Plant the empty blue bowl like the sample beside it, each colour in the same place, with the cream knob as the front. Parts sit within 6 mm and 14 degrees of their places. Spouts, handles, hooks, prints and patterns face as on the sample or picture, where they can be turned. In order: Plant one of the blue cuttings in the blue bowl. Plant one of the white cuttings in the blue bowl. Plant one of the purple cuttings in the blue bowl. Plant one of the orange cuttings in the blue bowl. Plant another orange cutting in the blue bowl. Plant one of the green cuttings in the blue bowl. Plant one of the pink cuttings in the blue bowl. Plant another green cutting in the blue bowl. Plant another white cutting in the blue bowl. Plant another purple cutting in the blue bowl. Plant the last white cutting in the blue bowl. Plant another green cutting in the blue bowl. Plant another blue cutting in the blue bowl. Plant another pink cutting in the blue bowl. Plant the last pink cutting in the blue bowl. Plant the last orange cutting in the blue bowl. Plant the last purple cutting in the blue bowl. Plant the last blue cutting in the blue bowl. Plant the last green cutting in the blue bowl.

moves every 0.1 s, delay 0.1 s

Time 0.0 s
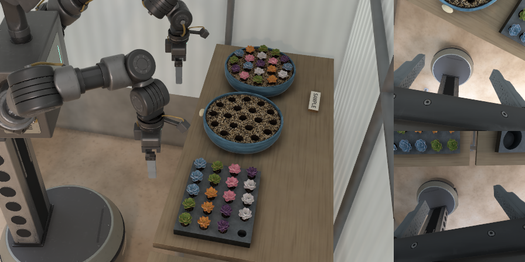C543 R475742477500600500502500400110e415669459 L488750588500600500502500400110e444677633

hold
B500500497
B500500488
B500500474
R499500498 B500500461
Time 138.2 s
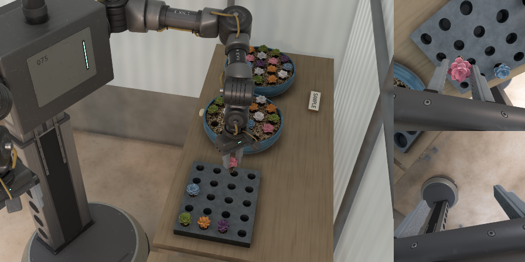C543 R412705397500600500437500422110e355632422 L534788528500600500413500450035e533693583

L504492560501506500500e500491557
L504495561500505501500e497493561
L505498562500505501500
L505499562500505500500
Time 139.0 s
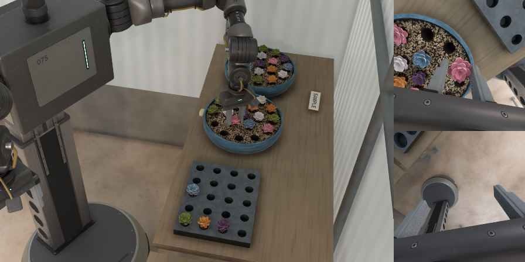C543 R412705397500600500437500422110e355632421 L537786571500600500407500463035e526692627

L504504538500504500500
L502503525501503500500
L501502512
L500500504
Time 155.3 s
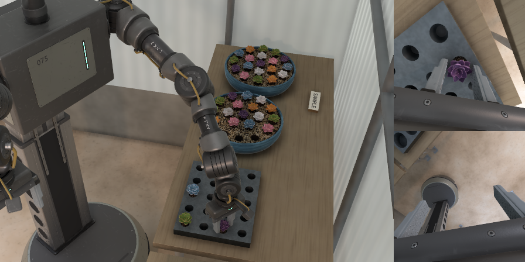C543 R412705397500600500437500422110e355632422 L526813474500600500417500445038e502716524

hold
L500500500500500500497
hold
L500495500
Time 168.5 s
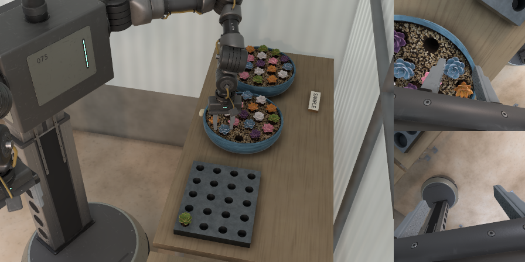C543 R412705397500600500437500422110e354631421 L526795563500600500400500492045e529697619

L480493442500493501500e514496440
L480496441500491500500e510498437
L480498442500490500500e506501437
L480499443500490500500
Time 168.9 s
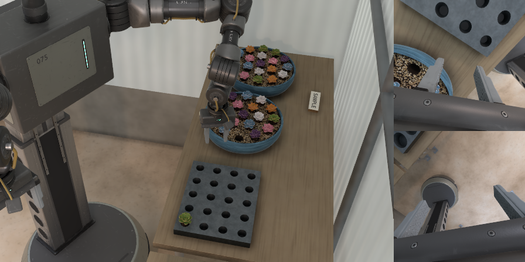C543 R412705397500600500437500422110e354631421 L518793541500600500402500480051e533696595

L480500443500490500500
L480501442500490500500
L480502441500490500500
L480503442500490500500e487506440
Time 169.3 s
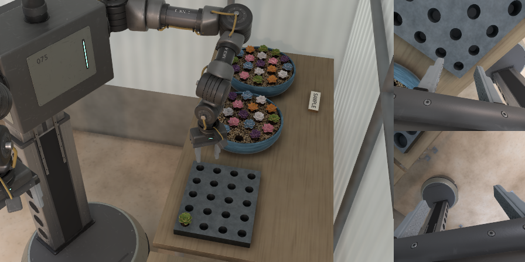C543 R412705397500600500437500422110e354631421 L511794522500600500405500469051e531698572

Re500500500 L480505442499490500500e483505443
L480505442499491500500
L480506442499491500500
L480509444500490500500
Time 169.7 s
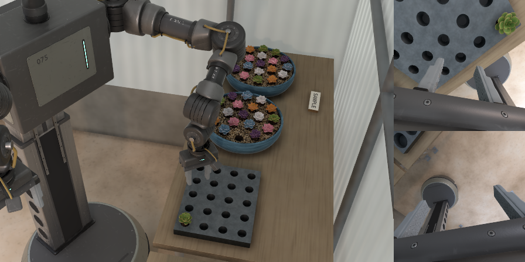C543 R412705397500600500437500422110e354631421 L503796498500600500410500456051e524700551

L481511447500490500500
L484511452499490500500
L488510465499492500500
L493508478499495500500
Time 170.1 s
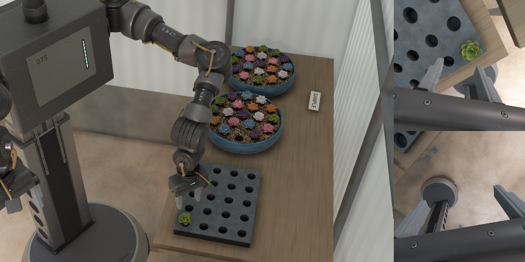C543 R412705396500600500437500422110e354631421 L497800481500600500416500445051e514706535

L497504490
L499502497500499500500
hold
hold
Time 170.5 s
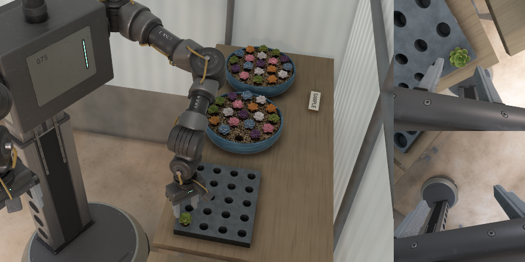C543 R412705397500600500437500422110e354631421 L496801479499600500417500444051e511707532

hold
L500508500
L500516501e497507498
L500525501
L500526500499500499497
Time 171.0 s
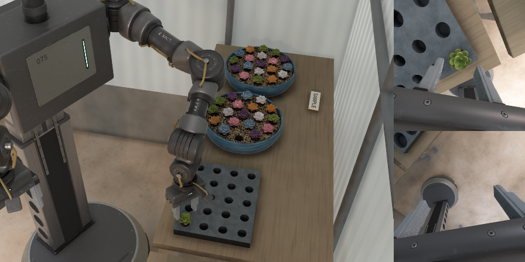C543 R412705397500600500437500422110e354631421 L496807480500600500417500444051e510709532

L499523500
L500516500
L500508500500500500497
hold
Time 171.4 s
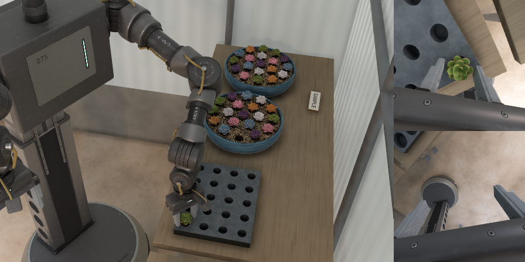C543 R412705397500600500437500422110e354631421 L496813479500600500417500444045e509714531

L500500500
L500500501500500500497
hold
L500500501500500500497
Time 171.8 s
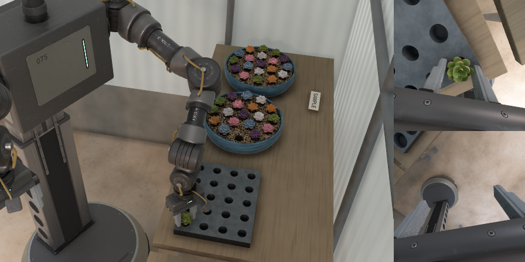C543 R412705397500600500437500422110e354631421 L496813480500600500417500444041e509714531

hold
L500500500
L500500500500500500497
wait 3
L500491500500500500497
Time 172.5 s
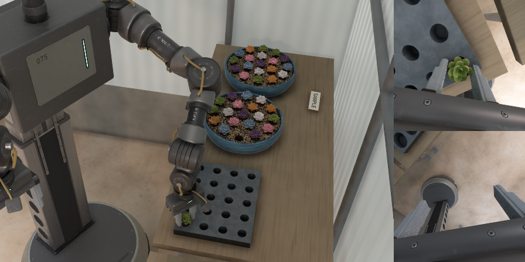C543 R412705397500600500437500422110e354631421 L496813480500600500417500444038e509714531

L501481501500500500496
L504464506500500500508
L507454514
L514454528500500500508e526467530
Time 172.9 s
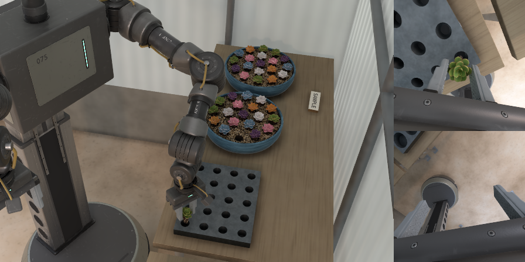C543 R412705397500600500437500422110e354631421 L498799483501600499417500444036e513707535

L521462541500499501500e530470540
L526472551500498501500e531475550
L528478554500497501500
L529485557501496500500
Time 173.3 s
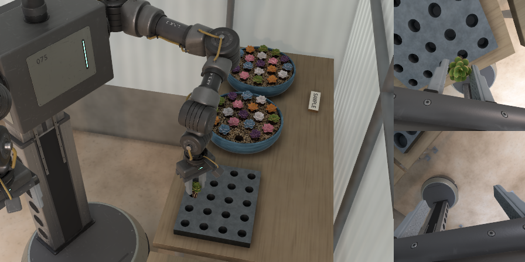C543 R412705397500600500437500422110e354631421 L506789498500600499418499443035e524697552

L529489556501496500500
L529492556501496500500
L529494557500497500500
Re500500501 L529496557500497500500e510494560
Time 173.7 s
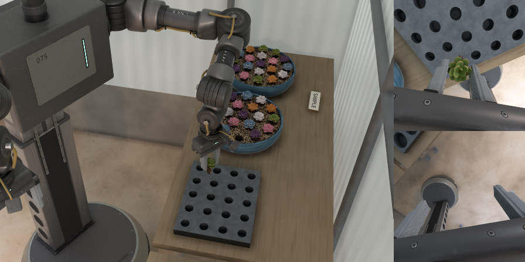C543 R412705397500600500437500422110e354631421 L519786522500600499421500438035e532695574

L529498557500497500500e506495560
L529499557501496500500e503495558
L530501557501496500500e499499557
L530501557500497500500e495499557
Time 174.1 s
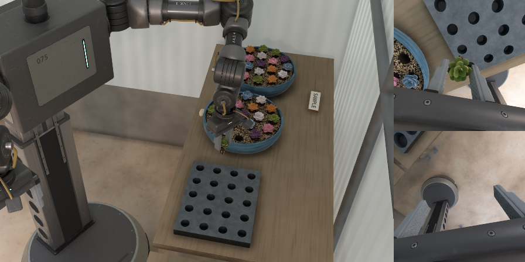C543 R412705397500600500437500422110e354631421 L530786544500600500424500435035e533693597

L529503557500497500500e492501554
L527503554500497500500e491501551
L525504549500497500500e490501543
L519504537500497500500
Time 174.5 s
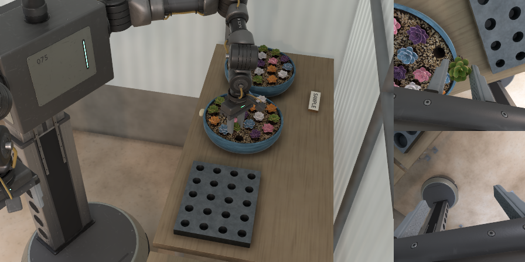C543 R412705397500600500437500422110e354631421 L540787563500600499427499432035e530694616

L513503524
L506501511
hold
hold
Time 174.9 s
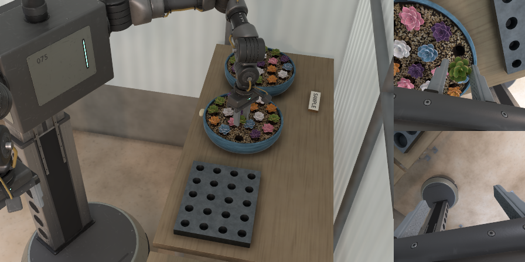C543 R412705397500600500437500422110e354631421 L543788568500600499428499431035e528694622

hold
hold
L500510500
L500520500
L500530500
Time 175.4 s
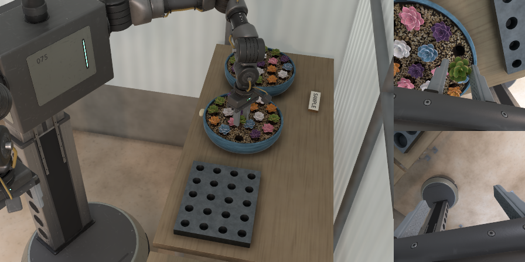C543 R412705397500600500437500422110e354631421 L542791568500600500428499431035e529696621

L500533500
L500531500500499500500
L500526500
L500518500
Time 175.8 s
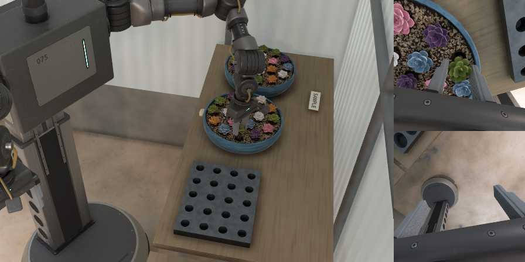C543 R412705397500600500437500422110e354631421 L543801568499600500428500431035e529702618

L499512500
L500505500500500499500
hold
hold
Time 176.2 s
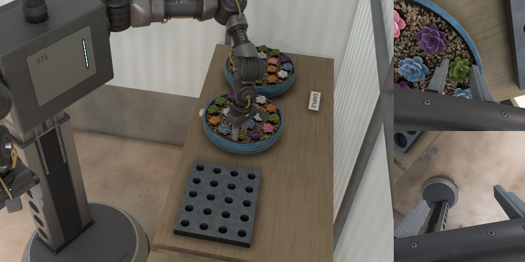C543 R412705397500600500437500422110e354631421 L543805567500600500428500431035e529703617

L500500500500500500511
hold
hold
hold
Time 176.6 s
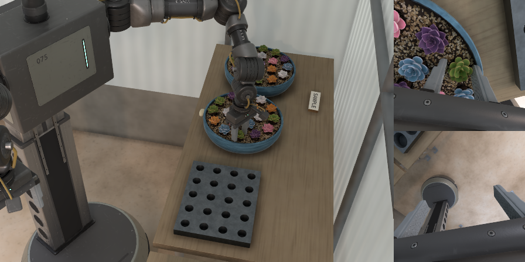C543 R412705397500600500437500422110e354631421 L543806567500600500428500431046e529703617

L500499500
L500493500
L499484500
L499469498e500482504
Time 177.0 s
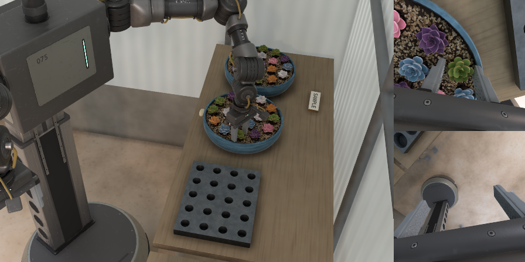C543 R412705397500600500437500422110e354631421 L543803567500600500428500431046e529702618

L497458493500500500540
L494453481500500500540
L490456470500500501540
L487463459500500500540e507477467
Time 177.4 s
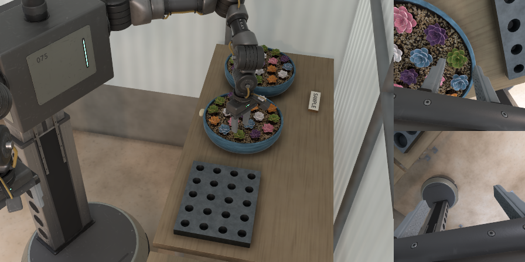C543 R412705397500600500437500422110e354631421 L541787562500600499428500430060e530694616

L486470455501500500540e508474460
L486477455501500500535e506477456
L487482459e504481460
L489489470e501484468
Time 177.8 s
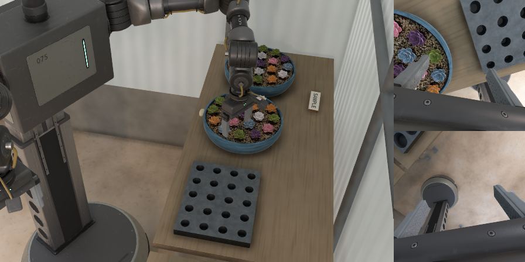C543 R412705397500600500437500422110e354631421 L536778547500600500428500430109e532686601

L493492480e500487478
L497497491
hold
hold
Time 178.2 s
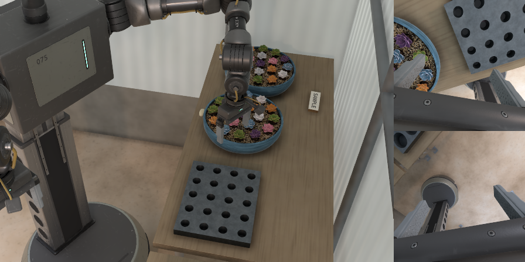C543 R412705397500600500437500422110e354631421 L534775540500600500428500430109e532682595

hold
hold
hold
hold
